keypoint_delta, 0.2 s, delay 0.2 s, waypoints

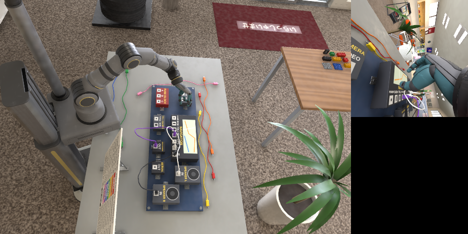R 164 1056 728, -1 81 -59, 84 -31 -44, 19, tips 12 18 104, 13 62 105, 6 36 62. Base. Camera 1184, 9 85 52, 99 -11 0

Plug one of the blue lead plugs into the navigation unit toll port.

R394499587574519534582503543t500500500m500500500 B500499500
